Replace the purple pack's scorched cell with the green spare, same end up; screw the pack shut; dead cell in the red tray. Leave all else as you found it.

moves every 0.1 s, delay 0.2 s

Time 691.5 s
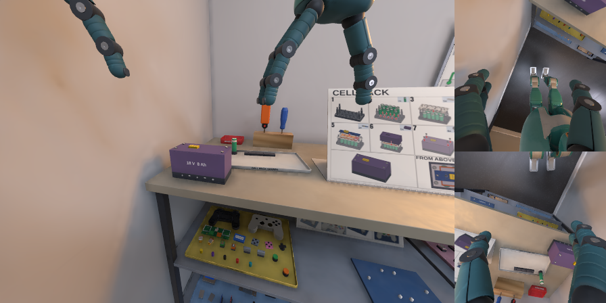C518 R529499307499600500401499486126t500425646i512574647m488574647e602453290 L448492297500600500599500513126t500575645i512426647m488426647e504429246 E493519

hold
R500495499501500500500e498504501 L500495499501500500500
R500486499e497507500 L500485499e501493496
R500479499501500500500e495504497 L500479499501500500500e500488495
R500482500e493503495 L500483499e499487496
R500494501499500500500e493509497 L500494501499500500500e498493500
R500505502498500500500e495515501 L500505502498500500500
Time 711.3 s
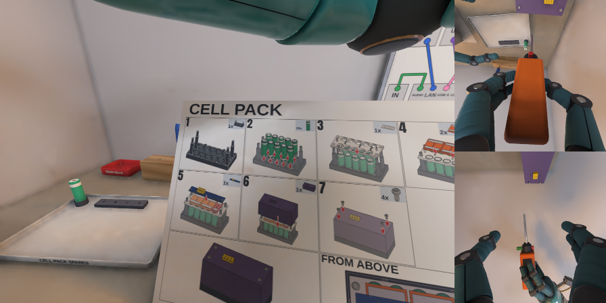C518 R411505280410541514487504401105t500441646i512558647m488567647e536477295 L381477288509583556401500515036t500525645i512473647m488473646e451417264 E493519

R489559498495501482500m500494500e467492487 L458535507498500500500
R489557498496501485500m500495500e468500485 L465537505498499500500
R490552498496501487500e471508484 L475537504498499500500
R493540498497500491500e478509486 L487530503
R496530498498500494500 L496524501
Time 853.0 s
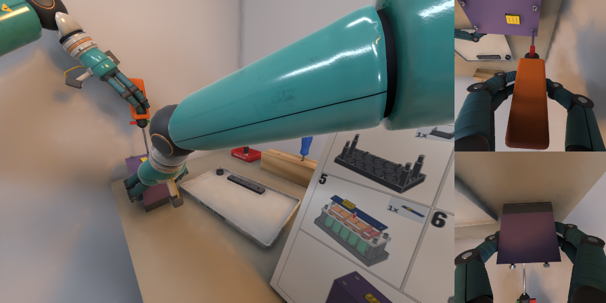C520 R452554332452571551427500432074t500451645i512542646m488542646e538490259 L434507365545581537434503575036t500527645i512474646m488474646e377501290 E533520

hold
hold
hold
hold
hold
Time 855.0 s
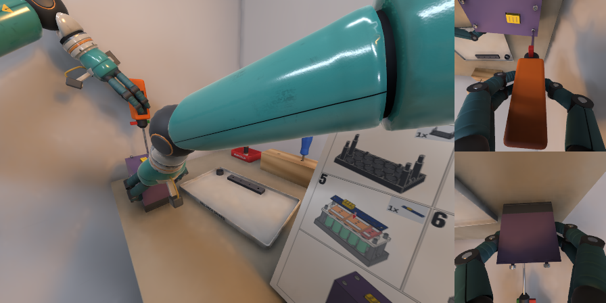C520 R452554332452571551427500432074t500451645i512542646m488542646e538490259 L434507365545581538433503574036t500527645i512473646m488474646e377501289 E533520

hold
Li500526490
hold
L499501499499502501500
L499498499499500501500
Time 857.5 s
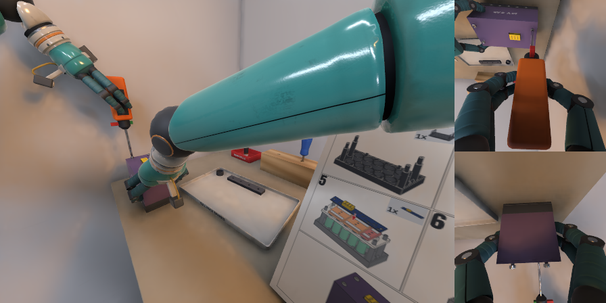C520 R452555332452571551427500432074t500451645i512542646m488542646e537490259 L425506358544581539433500574035t500527645i512475645m488475645e373506282 E533520

hold
hold
hold
hold
hold
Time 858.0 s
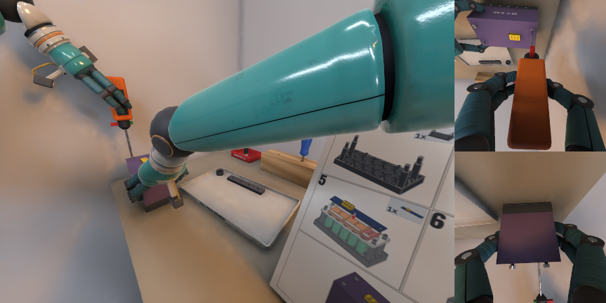C520 R452555332452571551427500432074t500451645i512542646m488542646e537490259 L425506358544581539433500574035t500527645i512475645m488475645e373505282 E533520

hold
hold
hold
hold
hold
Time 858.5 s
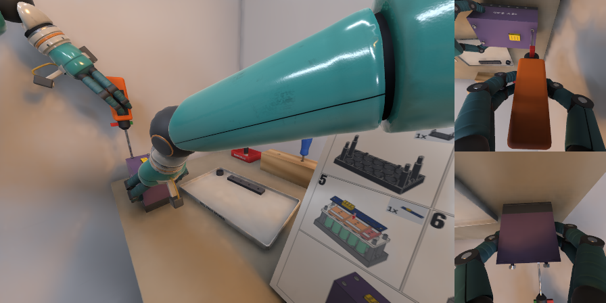C520 R452555332452571551427500432074t500451645i512542646m488542646e537490259 L425507358544581539433500574035t500527645i512475645m488475645e373506282 E533520

hold
hold
hold
hold
hold
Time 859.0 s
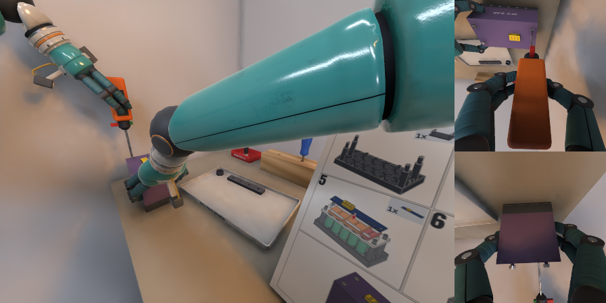C520 R452555332452571551427500432074t500451645i512542646m488542646e537490259 L425507358544581539433500574035t500527645i512475645m488475645e373506282 E533520

hold
hold
hold
hold
hold
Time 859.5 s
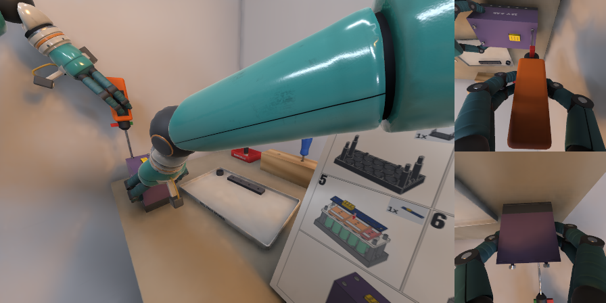C520 R452555332452571551427500432074t500451645i512542646m488542646e537490259 L425507358544581539433501574035t500527645i512475645m488475645e373506282 E533520

hold
hold
hold
hold
hold
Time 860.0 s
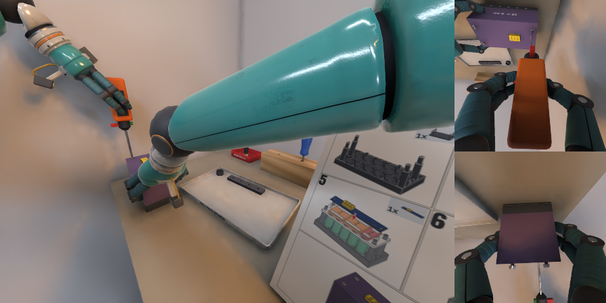C520 R452555332452571551427500432074t500451645i512542646m488542646e537490259 L425507357544581539433501574035t500527645i512475645m488475645e373506282 E533520

hold
hold
hold
hold
hold
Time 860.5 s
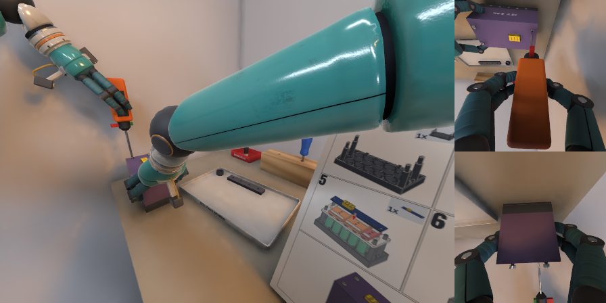C520 R452555332452571551427500432074t500451645i512542646m488542646e537490259 L425507358543581539433501574036t500527645i512475646m488475646e373506282 E533520

hold
hold
hold
hold
hold
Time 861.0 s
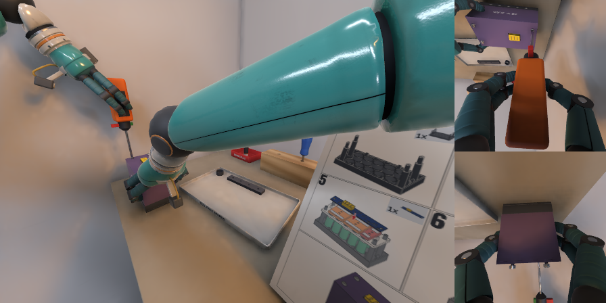C520 R452555332452571551427500432074t500451645i512542646m488542646e537490259 L425507358543581539432501573036t500527645i512474646m488475646e373506282 E533520

hold
hold
L500501499
L500497499499500500500
L500495499500495500500
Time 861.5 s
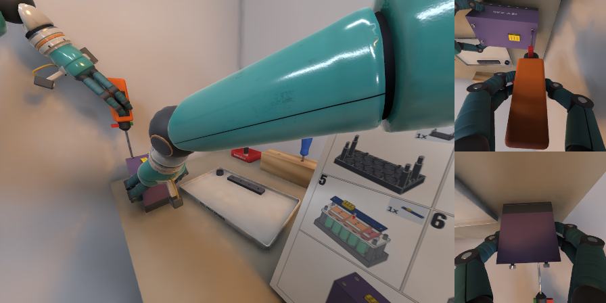C520 R452555332452571551427500432074t500451645i512542646m488542646e537490259 L425507358543581539431501573036t500527645i512474646m488475646e373506282 E533520

L500492499500491500500
L500488499501492500500
L501487498501495500500
L508494491500499501500
L516498482499502501500
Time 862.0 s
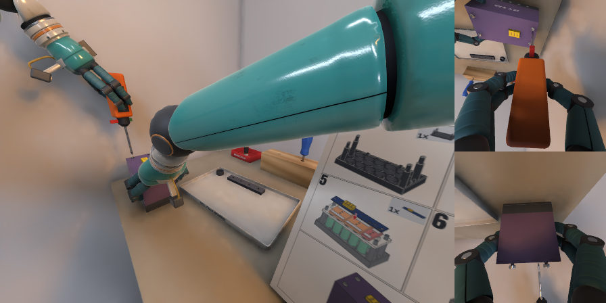C520 R452555332452571551427500432074t500451645i512542646m488542646e537490259 L426503357538581545423501563036t500527645i512474646m488475646e373504282 E533520

L526500470499505500500
L533500462500507500500
L536500459500508500500
L535500460500508500500
L529499467500507500500
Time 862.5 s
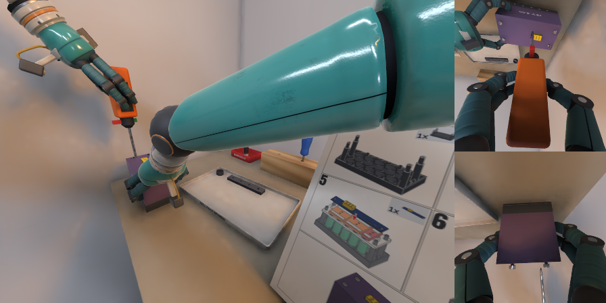C520 R452555332452571551427500432074t500451645i512542646m488542646e538490259 L438503343540582542428500569036t500527645i512474646m488475646e373505282 E533520

L521499477
L511500488499502499500
L503499496
hold
L500499500
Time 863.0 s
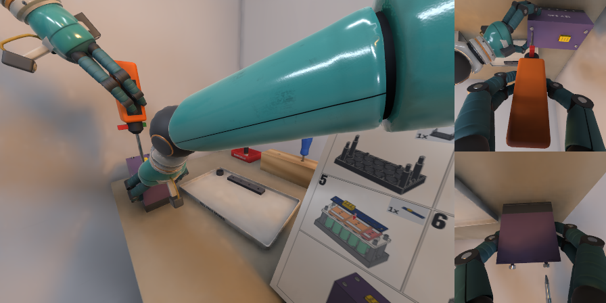C520 R452555332452571551427500432074t500451645i512542646m488542646e537490259 L450503330544582538434501575036t500527645i512474646m488475646e374505283 E533520

hold
L500499499500500501500
L500500498
L500502498
L500504499
L500509500
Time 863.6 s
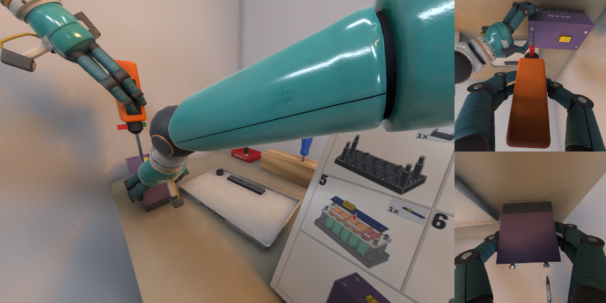C520 R452555332452571551427500432074t500451645i512542646m488542646e537490259 L450503330543582537434501575036t500527645i512474646m488475646e374504283 E533520

L500514500
L500510499
L499507499
L499507500
hold
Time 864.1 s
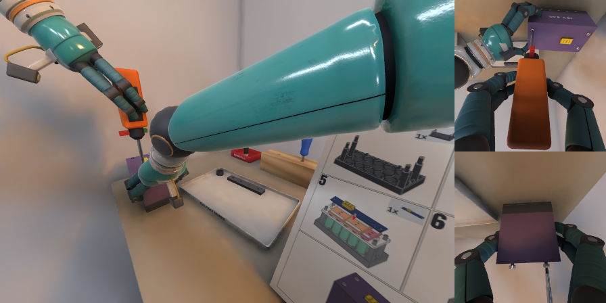C520 R452555332452571552427500432074t500451645i512542646m488542646e537490259 L450507330544581538434501575036t500527645i512475646m488475646e373507281 E533520

hold
hold
hold
hold
hold
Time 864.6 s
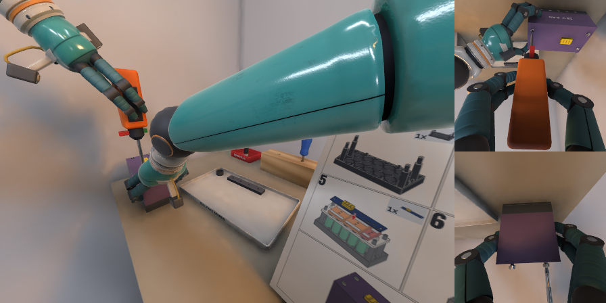C520 R452555332452571551427500432074t500450645i512542646m488541647e537490259 L450507330544581538434501575035t500527645i512475646m488475645e373507281 E533520

hold
hold
hold
hold
hold
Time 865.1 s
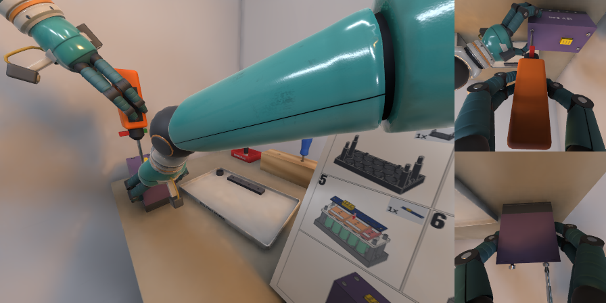C520 R452555332452571551427500432074t500450645i512542646m488541647e537490259 L450507330544581538434501575036t500527645i512475646m488475645e373507281 E533520

hold
hold
hold
hold
hold
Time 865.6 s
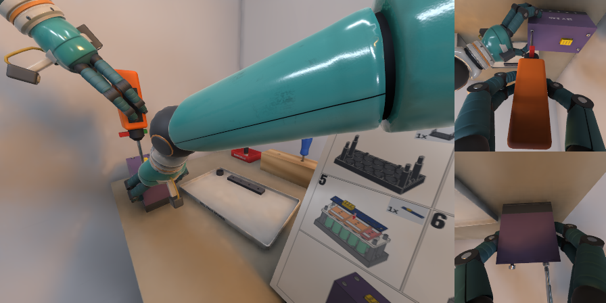C520 R452555332452571551427500432074t500450645i512542646m488542647e537490259 L450507330544581538434501575036t500527645i512475646m488475645e373507281 E533520

hold
hold
hold
hold
hold
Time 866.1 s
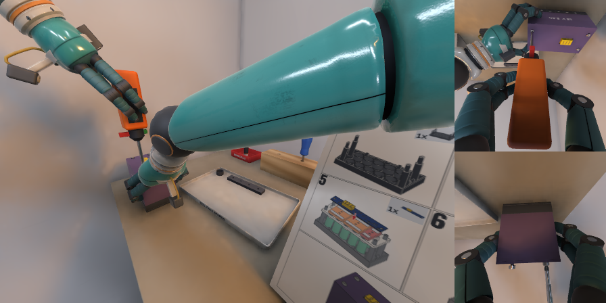C520 R452555332452571551427500432074t500450645i512542646m488542647e537490259 L450507330544581538434501575036t500527645i512475646m488475645e373507281 E533520

hold
hold
hold
hold
L500504500
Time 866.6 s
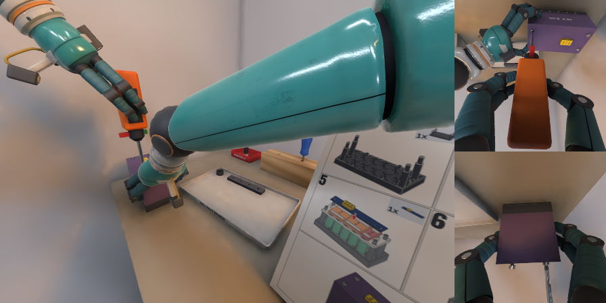C520 R452555332452571551427500432074t500450645i512542646m488542647e537490259 L450507330544582538434501575036t500527645i512475646m488475645e373507281 E533520

L500505500
hold
hold
hold
hold
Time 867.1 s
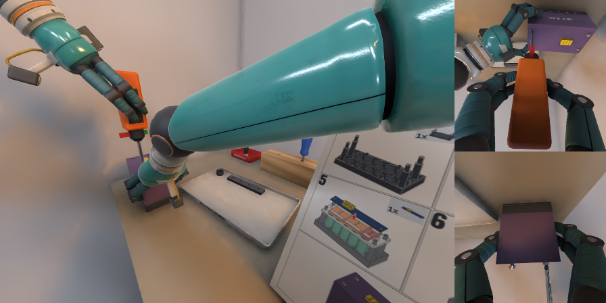C520 R452555332452571551427500432074t500450645i512542646m488542647e537490259 L450508330544581538434501575036t500527645i512475646m488475645e373508281 E533520

hold
hold
Li500526490
hold
hold
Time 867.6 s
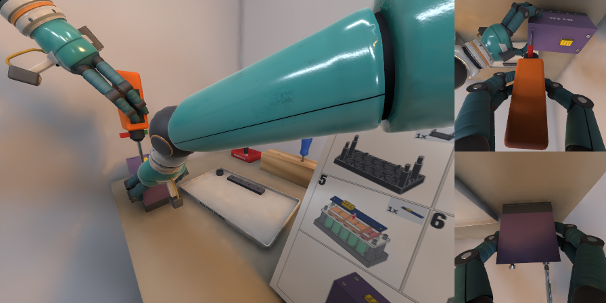C520 R452555332452571552427500432074t500450645i512542646m488542647e537490259 L450508330543581539432501573036t500526645i512473646m488474646e373508281 E533520

L499500499500501501500
L499496499500499501500
L499493500500495501500
L499491500500491500500e497487505
L500488499501492500500e494482504
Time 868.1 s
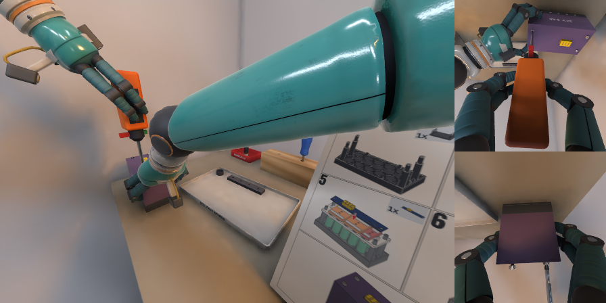C520 R452555332452571551427500432074t500450645i512542646m488542647e537490259 L450507330542582539431501572036t500527645i512474646m488474646e373507281 E533520

L501489500500495500500e495480504
L509493507500502500500e499484508
L516498514500508500500
L520500518500511500500
L519498517500510500500i500524491
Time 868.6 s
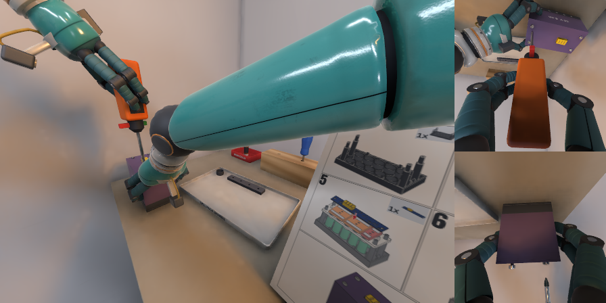C520 R452555332452571551427500432074t500450645i512542646m488542646e538490259 L452503332539582542426501567036t500527645i512474646m488475646e373497286 E533520

L512498510500506500500
hold
hold
hold
hold
